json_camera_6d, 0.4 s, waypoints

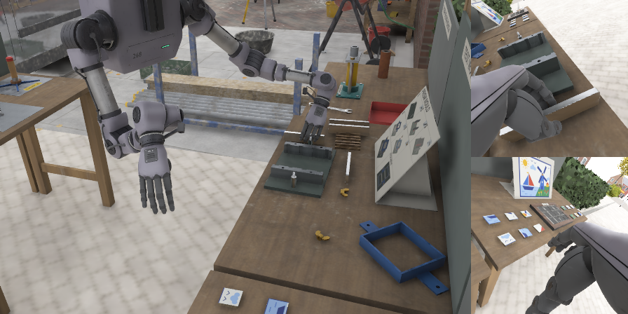R -177 103 1189, 15 89 43, 10 42 -90, 96, tips 15 -12 123, 26 105 124, 5 106 125, -16 106 122, -40 102 103. L 283 -87 1859, -26 79 55, 27 -49 83, 24, tips 15 -27 125, 22 -67 126, 5 -67 125, -13 -66 122, -32 -68 109. Base. Camera 890, -3 -87 -50
{"right": {"position": [-0.177, 0.103, 1.189], "rotation": [0.983, -0.179, 0.027, 0.101, 0.416, -0.904], "gripper": 0.096, "thumb": [0.015, -0.012, 0.123], "index": [0.026, 0.105, 0.124], "middle": [0.005, 0.106, 0.125], "ring": [-0.016, 0.106, 0.122], "little": [-0.040, 0.102, 0.103]}, "left": {"position": [0.283, -0.087, 1.859], "rotation": [-0.927, -0.364, 0.091, 0.272, -0.485, 0.831], "gripper": 0.024, "thumb": [0.015, -0.027, 0.125], "index": [0.022, -0.067, 0.126], "middle": [0.005, -0.067, 0.125], "ring": [-0.013, -0.066, 0.122], "little": [-0.032, -0.068, 0.109]}, "base": [0.000, 0.000, 0.000]}

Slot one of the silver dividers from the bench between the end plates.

{"right": {"position": [-0.177, 0.103, 1.189], "rotation": [0.983, -0.179, 0.027, 0.101, 0.416, -0.904], "gripper": 0.096, "thumb": [0.015, -0.012, 0.123], "index": [0.026, 0.105, 0.124], "middle": [0.005, 0.106, 0.125], "ring": [-0.016, 0.106, 0.122], "little": [-0.040, 0.102, 0.103]}, "left": {"position": [0.283, -0.087, 1.859], "rotation": [-0.927, -0.363, 0.092, 0.272, -0.487, 0.830], "gripper": 0.014, "thumb": [0.015, -0.032, 0.125], "index": [0.021, -0.061, 0.126], "middle": [0.005, -0.062, 0.125], "ring": [-0.013, -0.061, 0.122], "little": [-0.031, -0.064, 0.109]}, "base": [0.000, 0.000, 0.000]}
